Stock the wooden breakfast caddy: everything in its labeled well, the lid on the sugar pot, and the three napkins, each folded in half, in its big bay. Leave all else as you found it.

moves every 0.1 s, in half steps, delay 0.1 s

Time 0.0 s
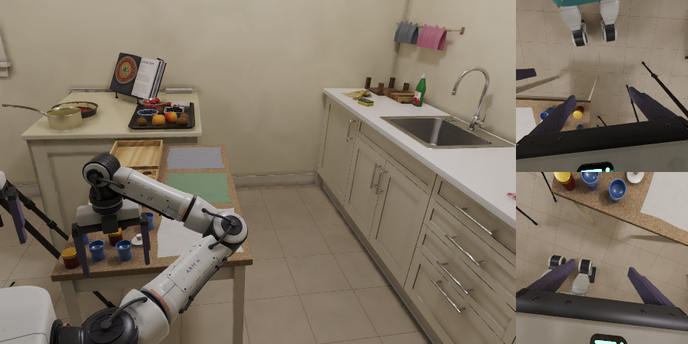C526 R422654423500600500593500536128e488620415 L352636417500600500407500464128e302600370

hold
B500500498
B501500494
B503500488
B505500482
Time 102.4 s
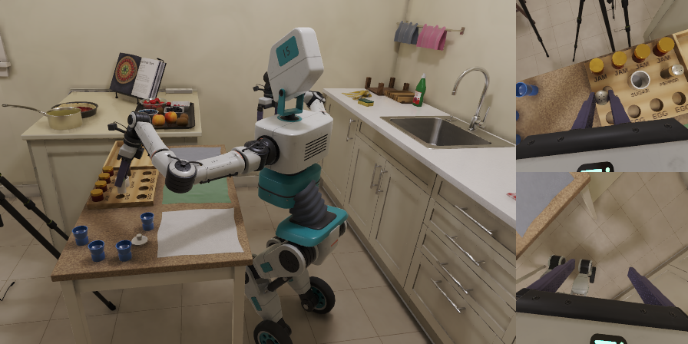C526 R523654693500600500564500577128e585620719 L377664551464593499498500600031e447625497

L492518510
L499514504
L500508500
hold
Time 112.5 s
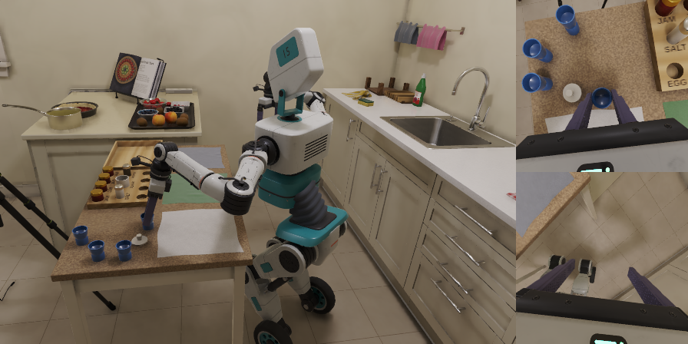C526 R523654693500600500564500577128e585620719 L413678511470595494482500598045e493629472

L498468500500500500497e488504502
L497460505500500500497e480504501
L493458516500502500497
L487464531500504500497
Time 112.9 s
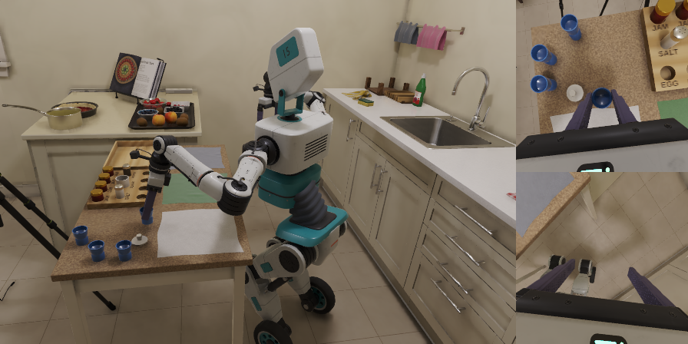C526 R523654693500600500564500577128e585620719 L412671512470595494482500598045e490629472

L480476548500504500497
L473488566500506500497
L469496577500510500497
L465500581500510500497
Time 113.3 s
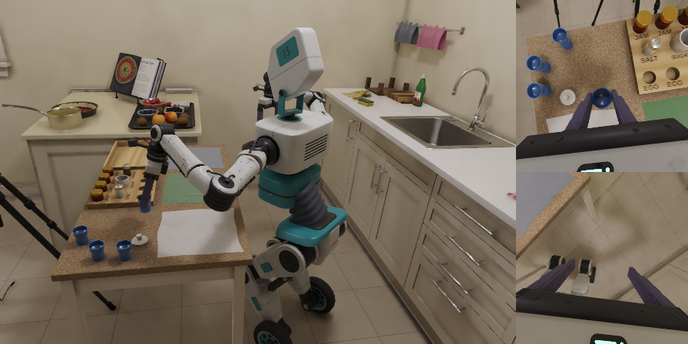C526 R523654693500600500564500577128e585620719 L408665522470595495485500599045e479627475

L466500583500510500500
L466500583500510500497
L465500579500508502500
L468506575502508502500
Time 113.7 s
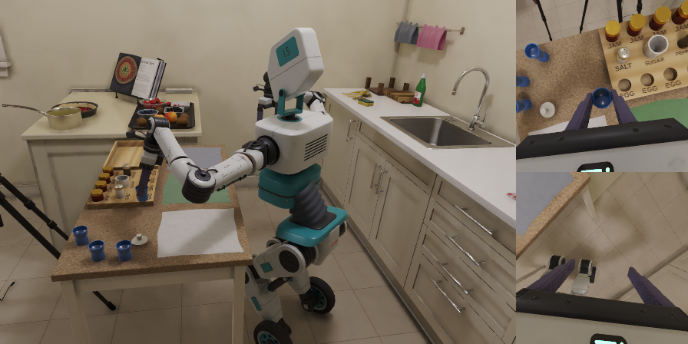C526 R523654693500600500564500577128e585620719 L401665540470595497493501600045e461626484

L476512559502508502500
L483516542
L490516524500502500500
L496514511500502500500
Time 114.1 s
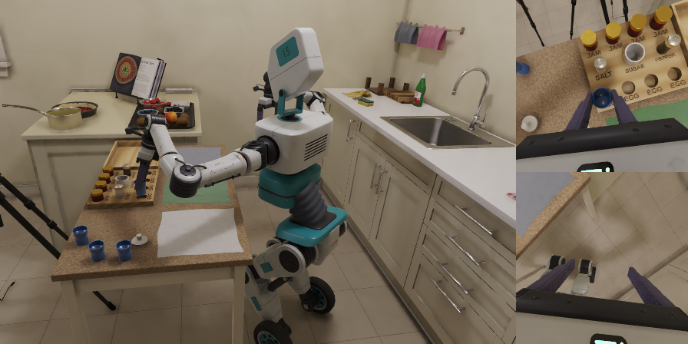C526 R523654693500600500564500577128e585620719 L395668553469595499498500600045e451627492

L498510502
hold
hold
hold
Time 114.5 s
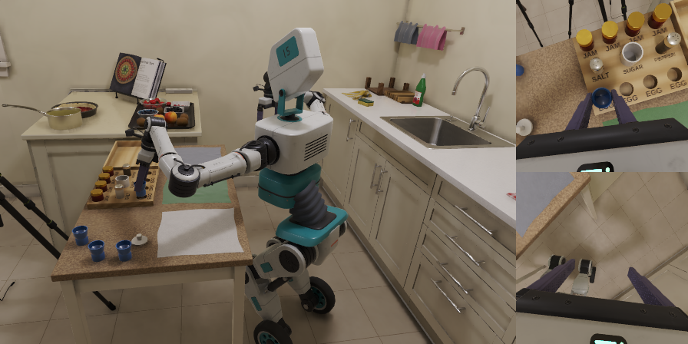C526 R523654693500600500564500577128e585620719 L394670555469595500499500600045e451627493

L502500500
L502502500
L500506502
L500510502
L502512500
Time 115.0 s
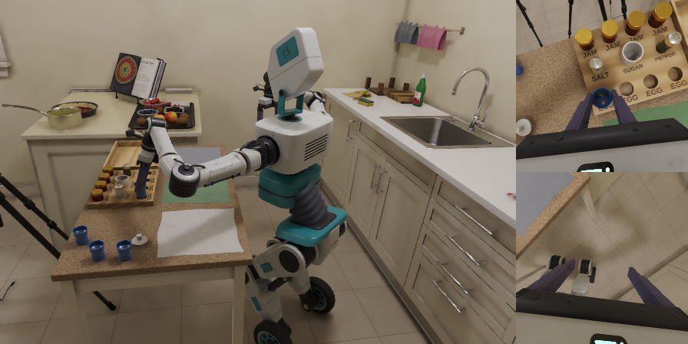C526 R523654693500600500564500577128e585620719 L395671555469595500499500600045e451627492

L502512498
L500514500
L500514502
L500514500
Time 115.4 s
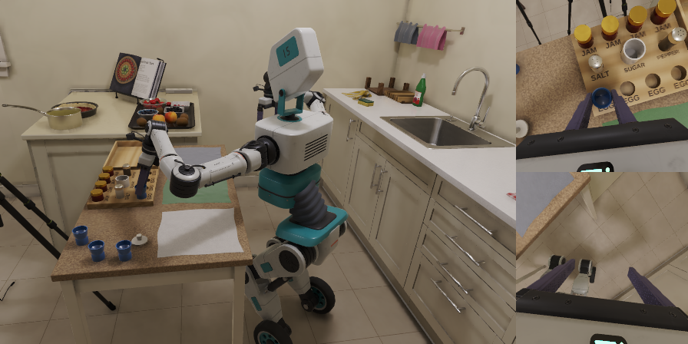C526 R523654693500600500564500577128e585620719 L395674555469595500499500600045e452628492

L500512500
L500508500
hold
hold
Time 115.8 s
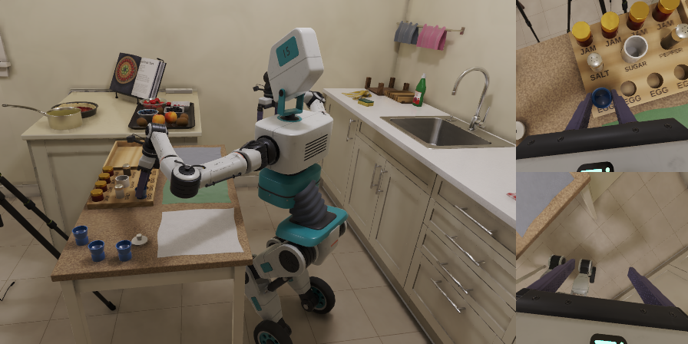C526 R523654693500600500564500577128e585620719 L395676555469595500499500600045e452628491

L500500500
hold
hold
L500500500500500500514
L500500500500500500510
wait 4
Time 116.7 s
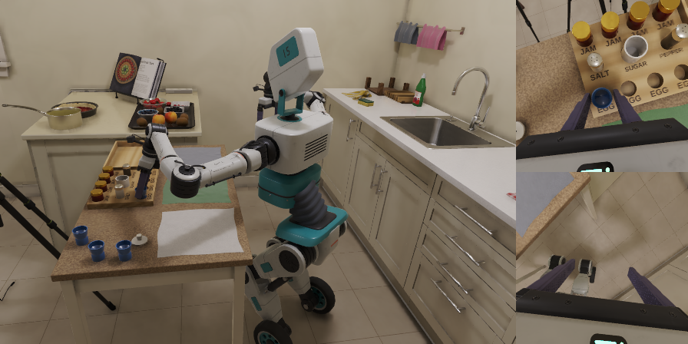C526 R523654693500600500564500577128e585620719 L395676555469595500499500600055e452628491

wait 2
L500494500
L500488500
L500480500
L500470500
L502460498
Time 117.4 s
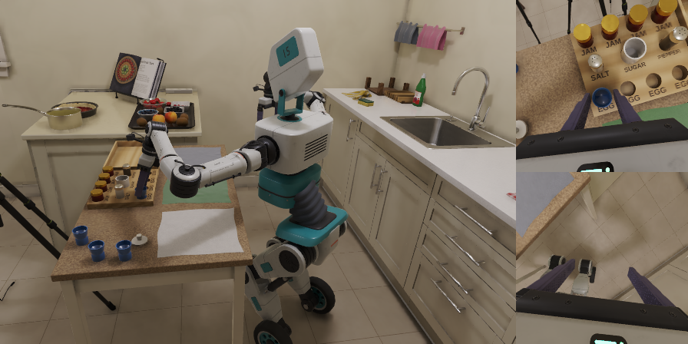C526 R523654693500600500564500577128e585620719 L395674555469595500499500600055e452628492

L503454491
L503460473500496500500
L504470455500492500504
L507482434500490500500
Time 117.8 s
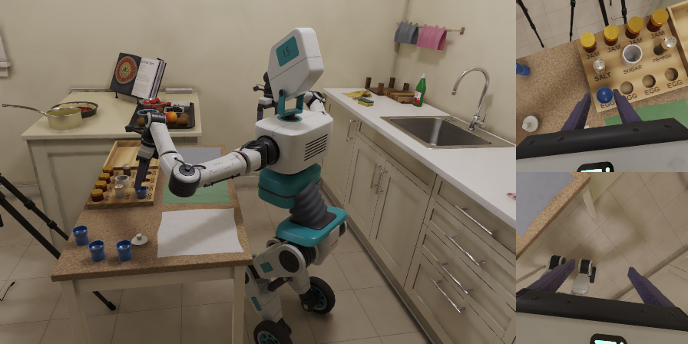C526 R523654693500600500564500577128e585620719 L395664552469595499498500600055e452627492

L512492419498490500500e551500457
L513498410498488500500e556504458
L513500409500488500505e560504461
L512502407500488500500e563506463
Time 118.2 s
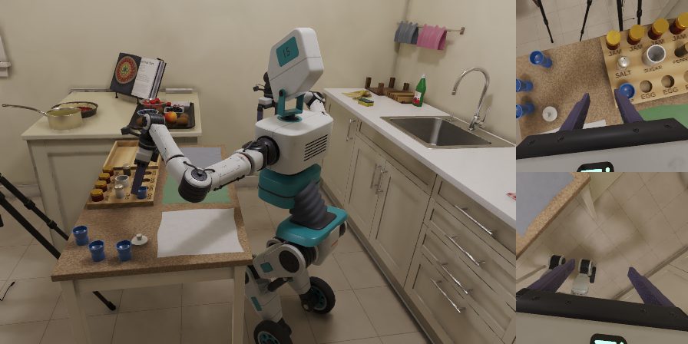C526 R523654693500600500564500577128e585620719 L397662535469595497490500599059e462627484

L512500407498488500497e562502469
L512500407498488500500e558502474
L512500407498488502500e555504478
L512500407498486502500
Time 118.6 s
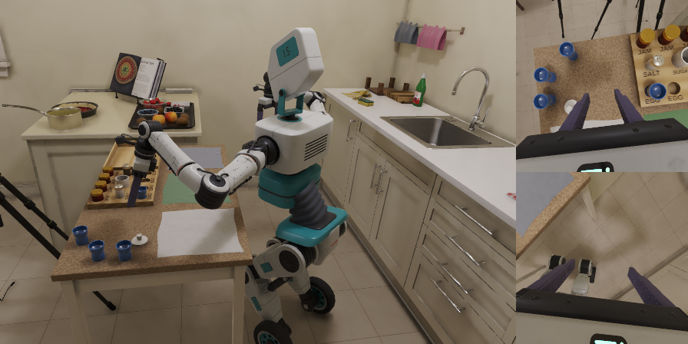C526 R523654693500600500564500577128e585620719 L400662514469595494481500598057e476627476

L512500407500486500500
L513500409500488500500
L513500409498488502500
L513500410498488502505e535506492
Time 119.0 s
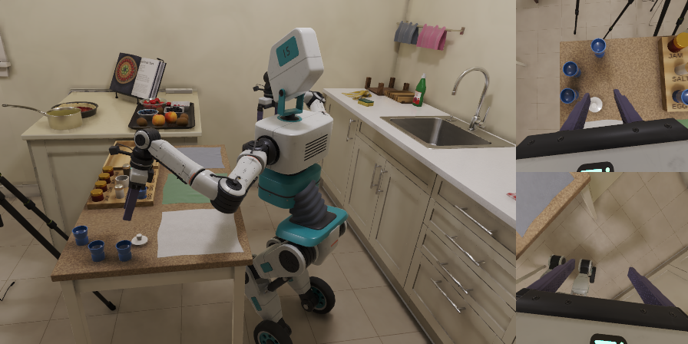C526 R523654693500600500564500577128e585620719 L403662494469595491471500596057e487628473

L512502415498488502500e530508495
L508506430498490502500e524506498
L507510446498494500497
L505510469500496500500
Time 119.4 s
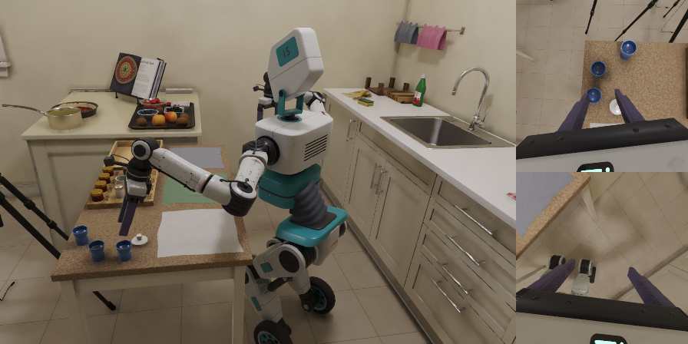C526 R523654693500600500564500577128e585620719 L405663475468594488463500593062e494629472

L502508486
L499504496
hold
hold
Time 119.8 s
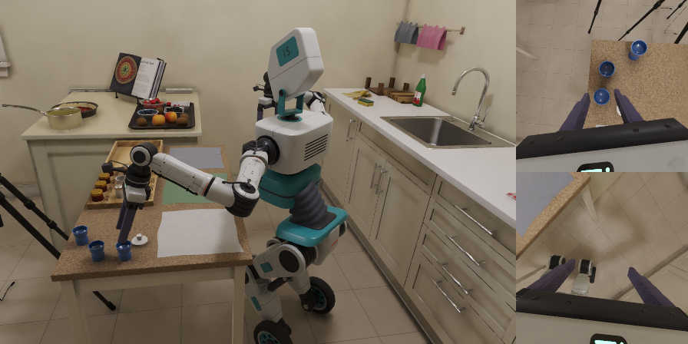C526 R523654693500600500564500577128e585620719 L406664471469594487462499592059e496630471

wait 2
L500504500
L500508500
L500516498
L500522498
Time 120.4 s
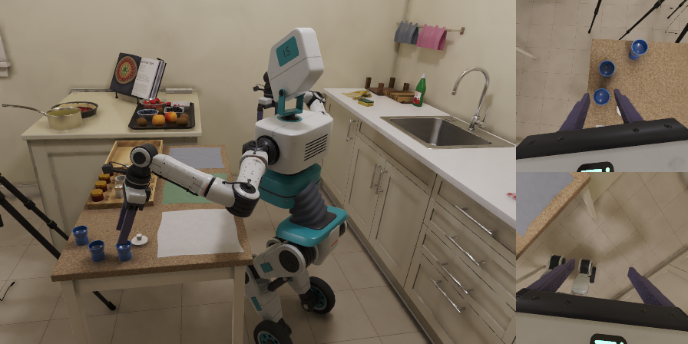C526 R523654693500600500564500577128e585620719 L406666471469594487462500592059e496630471

L502526498
L502528498
L500528498
L500528500
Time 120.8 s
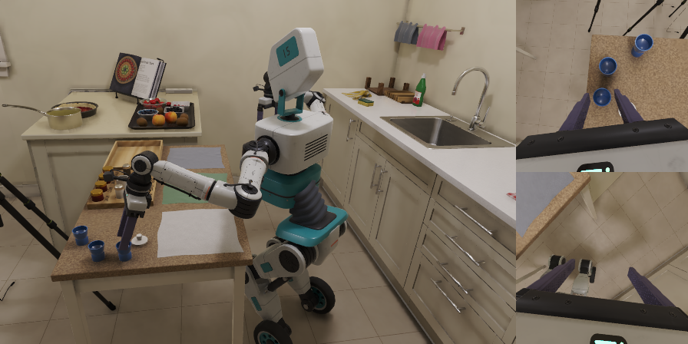C526 R523654693500600500564500577128e585620719 L406672470469594487462500592059e498631471

L500526500e502510500
Re502498500 L500522500e506512501
L500514500
L500508500
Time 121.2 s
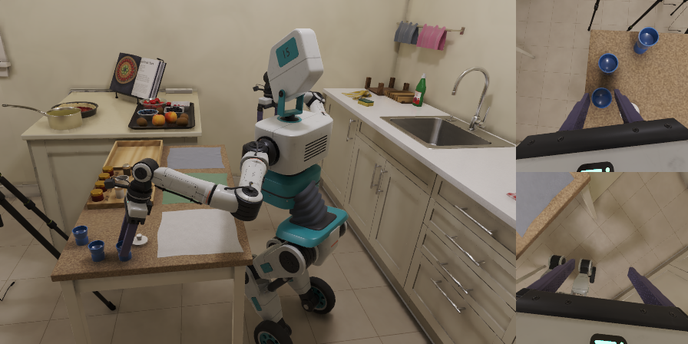C526 R522654693500600500564500577128e584621719 L406677470468594487462500592059e499633471

hold
hold
hold
L500500500498500500497
L500500500498500500497
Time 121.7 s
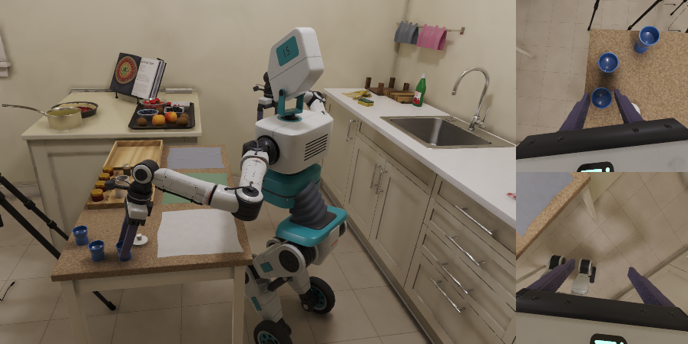C526 R523654693500600500564500577128e585620719 L406678470469594487462500592059e499633471

hold
L500500502502500500497
hold
L500500500500500500497
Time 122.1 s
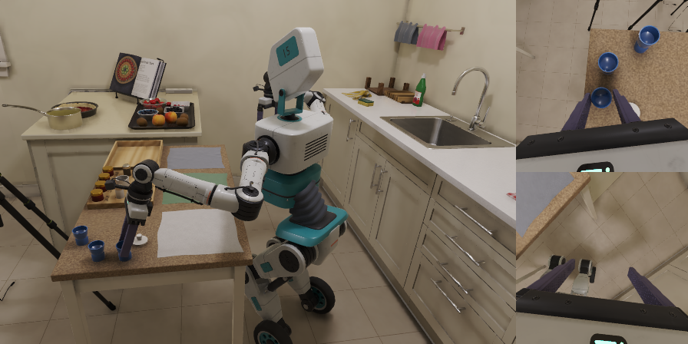C526 R523654693500600500564500577128e585620719 L406678470469594487462500592053e500633471

hold
L500500500500500500497
hold
L500500500500500500497
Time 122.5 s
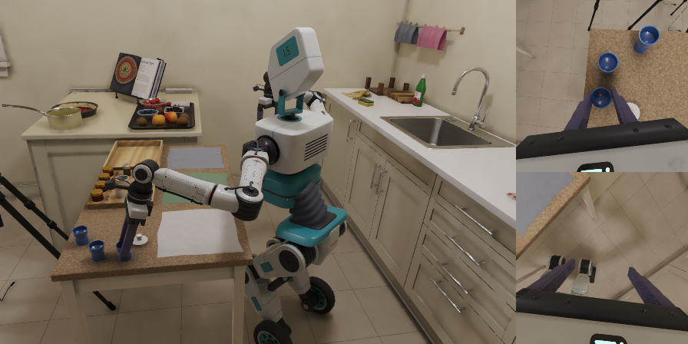C526 R523654693500600500564500577128e585620719 L406678470469594487462500592047e500633471

hold
L500500500500500500497
hold
L500500500500500500497
L500500500500500500497
L500500500500500500497
L500500500500500500497
L500500500500500500497
L500500500500500500497
L500498500500500500497
L500494500500500500497
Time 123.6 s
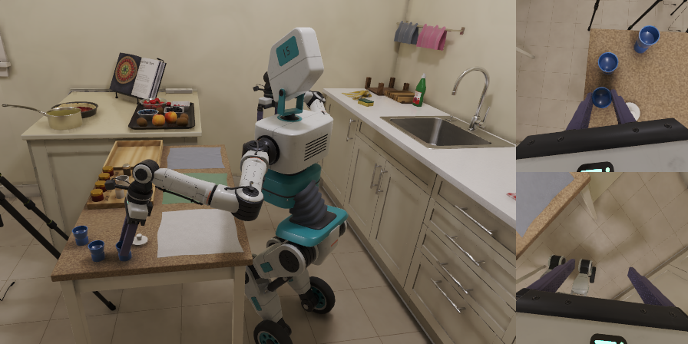C526 R523654693500600500564500577128e585620719 L406678470469594487462500592043e500633471

L500486500500500500497
L500476500500500500497
L500466500500500500497
L500454500500500500497
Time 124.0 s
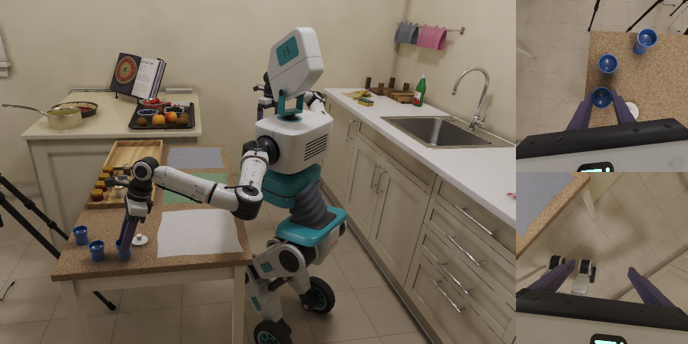C526 R523654693500600500564500577128e585620719 L406675470469594487462500592043e499632471

L499448504500500500497e482492501
L498448513500502500497e478494502
L495456529500504500497
L492468548500506498497
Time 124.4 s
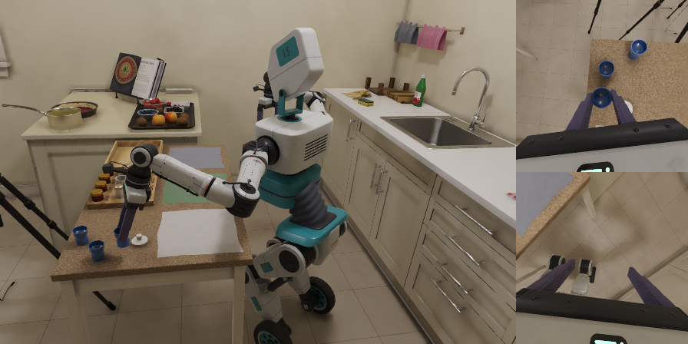C526 R523654693500600500564500577128e585620719 L406664472468594488462500593043e496630471

L489482567500510498497
L486494584500514498497
L485500590500514498497
L486500594500514500497e457502510
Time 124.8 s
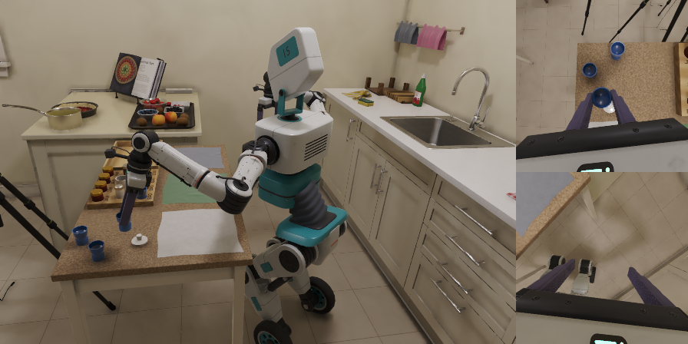C526 R523654693500600500564500577128e585620719 L403659486469594489469500595043e490628472

L486500594502514500497
L486500594502514500497
L486500594502516498497
L486498594502516498497
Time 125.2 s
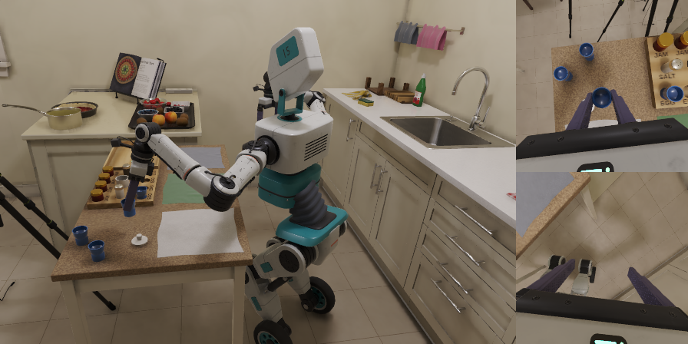C526 R523654693500600500564500577128e585620719 L400659507468595493479500598043e480627475

L486500592500514500500
L486500594500514500500
L486500594502514500497
L486500592502514500497
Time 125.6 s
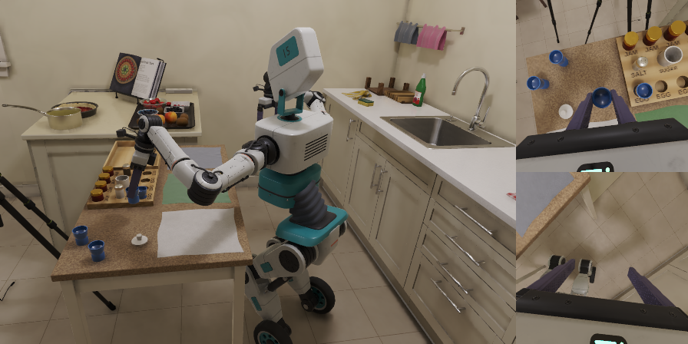C526 R523654693500600500564500577128e585620719 L397659527468595496491501600043e467626481

L486500592500516502497
L486500594500516502500
L486500594502514500500
L486500592502514500500
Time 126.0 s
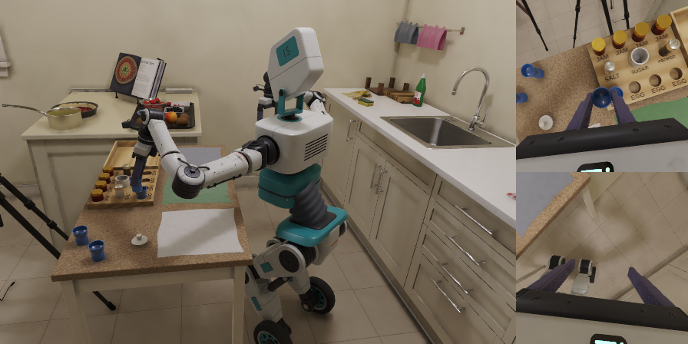C526 R523654693500600500564500577128e585620719 L394659548468595500502501600043e453626491

L486500592500514502500
L486498592500514502500
L486498594500516502500e458496564
L486498594502516502500
